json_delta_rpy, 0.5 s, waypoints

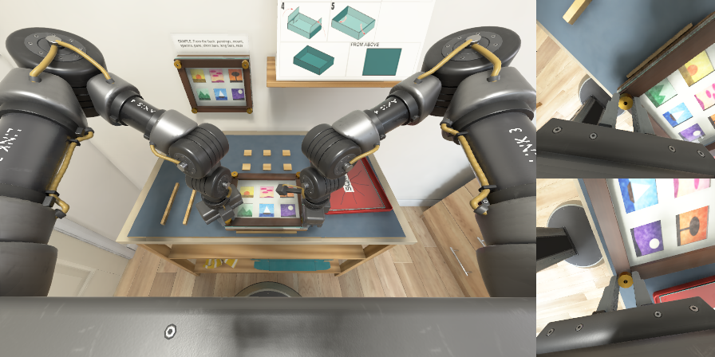R 361 -116 76, 0 0 -100, 100 -5 0, 24. L 363 128 77, 0 0 -100, 60 -80 0, 22. Base. Head 0 53. Camera 125 0 596, 61 0 -79, 0 -100 0

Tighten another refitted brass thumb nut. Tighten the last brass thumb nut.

{"right": {"position": {"x": 1.0, "y": 0.1, "z": -0.2}, "rotation": {"roll": -0.1, "pitch": 0.0, "yaw": -67.9}, "grip": 0.00}, "left": {"position": {"x": -0.8, "y": 0.0, "z": -0.2}, "rotation": {"roll": 0.0, "pitch": -0.1, "yaw": -68.1}, "grip": 0.00}}
